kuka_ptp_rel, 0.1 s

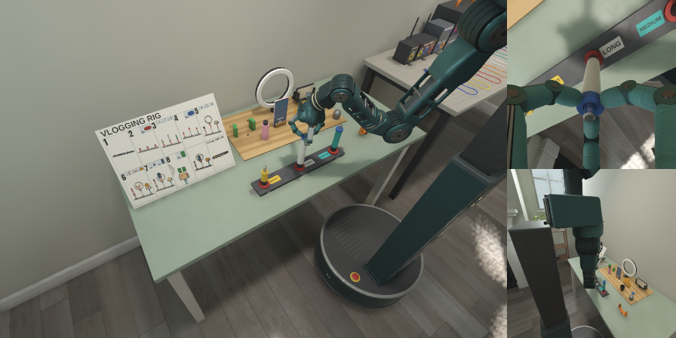R joints -62 13 120 -21 -96 -155, 301 328 173, 1 4 -100, -89 -46 -3, 24, tips 0 -21 136, 17 10 136, -18 10 136. Torso joints 699. Base. Camera -229 865 846, 56 -34 -76, -51 -86 0

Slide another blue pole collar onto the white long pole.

GRIP(9.1)
